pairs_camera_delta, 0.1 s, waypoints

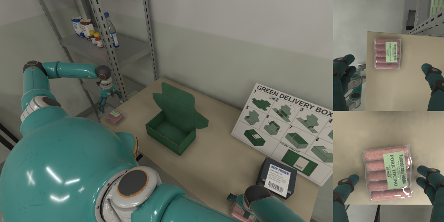R 306 380 679, 21 57 79, 79 39 -48, 105, tips 0 -63 146, 12 59 147, -12 60 147. L -328 -44 1041, -9 62 78, 63 -57 52, 121, tips 0 70 146, 12 -68 147, -12 -68 147. Base. Camera 1573, -7 -71 -70

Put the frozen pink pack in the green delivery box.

R: position x=+1 y=+7 z=+7 rotation rx=+0.1 ry=+0.1 rz=-0.1 grip=-10 thumb thumb_x=+0 thumb_y=+3 thumb_z=+0 index index_x=+0 index_y=-6 index_z=+0 middle middle_x=+0 middle_y=-7 middle_z=+0 | L: position x=+0 y=+0 z=+0 thumb thumb_x=+0 thumb_y=-1 thumb_z=+0 index index_x=+0 index_y=+0 index_z=+0 middle middle_x=+0 middle_y=+0 middle_z=+0 | base forward=+0 left=-1 turn_left=+0.0
